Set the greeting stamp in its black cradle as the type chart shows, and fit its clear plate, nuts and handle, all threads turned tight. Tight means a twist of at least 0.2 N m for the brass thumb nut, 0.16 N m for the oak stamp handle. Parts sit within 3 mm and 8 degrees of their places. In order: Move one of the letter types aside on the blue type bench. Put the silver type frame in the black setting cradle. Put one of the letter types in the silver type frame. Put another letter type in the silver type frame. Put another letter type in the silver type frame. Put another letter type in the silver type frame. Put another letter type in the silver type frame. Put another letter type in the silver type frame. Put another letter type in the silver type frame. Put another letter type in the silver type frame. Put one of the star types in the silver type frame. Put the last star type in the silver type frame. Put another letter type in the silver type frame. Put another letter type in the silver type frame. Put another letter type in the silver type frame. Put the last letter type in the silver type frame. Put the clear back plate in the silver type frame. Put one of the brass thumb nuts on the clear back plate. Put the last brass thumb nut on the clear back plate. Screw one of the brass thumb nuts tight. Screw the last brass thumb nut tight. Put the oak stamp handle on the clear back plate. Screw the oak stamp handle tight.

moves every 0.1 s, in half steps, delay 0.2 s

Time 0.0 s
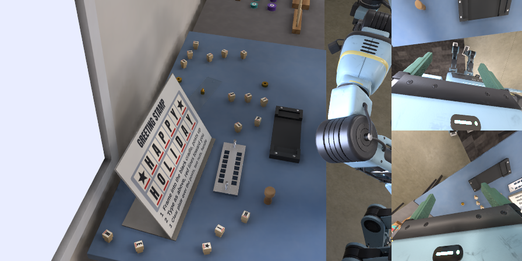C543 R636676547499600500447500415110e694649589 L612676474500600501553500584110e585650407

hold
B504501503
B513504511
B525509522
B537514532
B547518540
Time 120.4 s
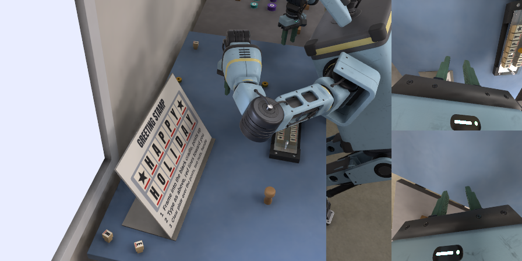C543 R608745654499600500414499449040e665695706 L538725535500600501584500446032e551684459

R497464493 L476500527500468500500
R486462470500494500500 L459498545500446500500
R471468441500486500500 L445498560498426499500
R458480414500482500500e385480471 L434498574498412499500e460478577
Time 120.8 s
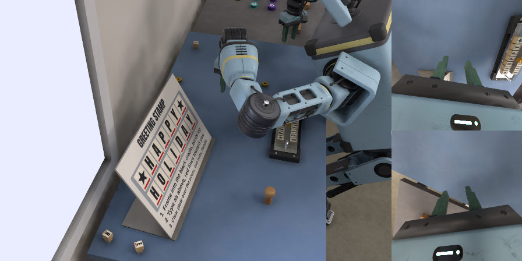C543 R608740653499600500414499448040e664693706 L534725539500600501592500461040e549684463

R451494395500480500500e367482455 L428498579500404500500e464474586
R448500386500476500500e362486440 L424496585501400503500
R449500387498476499500 L425496583499400502500
R449500387497478501500 L426496586500398500500
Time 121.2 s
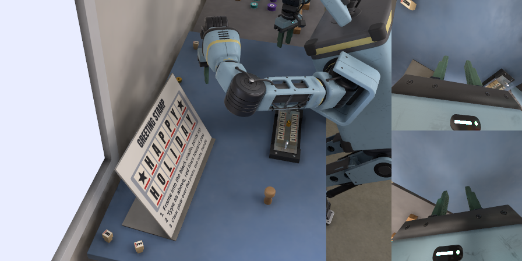C543 R596736630499600501425500434040e633689697 L518725558501600500593499538040e539679484

R448500388499478502500 L427498584502398501500
R448500388499476502500e407492405 L425496583501400503500e491488606
R450502392499478502500e423492408 L428498579501406503500e498492610
R458516406499482502500 L434520577501410503500e501508613
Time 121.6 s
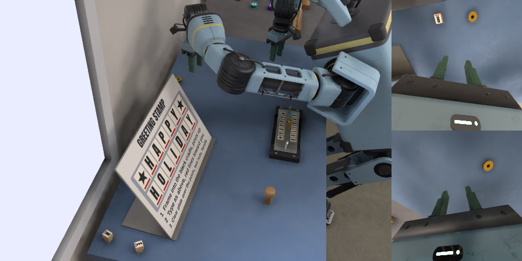C543 R586736608500600501435500424040e613688683 L504724574501600500548499588040e535678501

R465532425500484500500 L441550567499420502500e508530602
R478538457497490501500 L457572548501444503500e504542571
R489536484 L476584527502470501500e502542537
R497522498499500502500 L491570511502488501500
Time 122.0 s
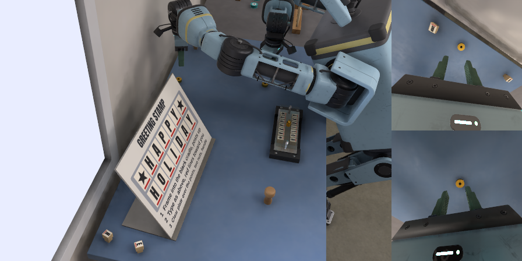C543 R577741589500600501446501416040e599689664 L491731590501600500487500599040e536680526

R500508500 L498548503
L498524499
hold
hold
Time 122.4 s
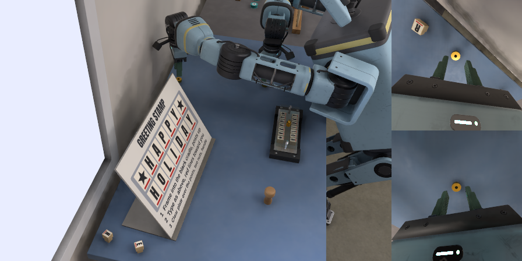C543 R577744588499600500447499415040e598692662 L489745592501600501477500597040e536687531

hold
R499512502 L503510499
R498524503 L503522499
R498532503 L503532499
R499534502 L503534499
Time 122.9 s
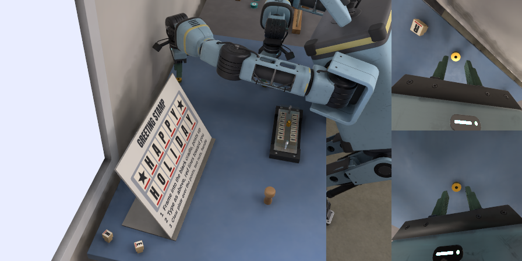C543 R577746589499600500447499415040e598693663 L489747592501600501478499598040e536689530

R500532500 L501530498
R500526500500500500473 L500524500500500500473
hold
R500504500 L500504500
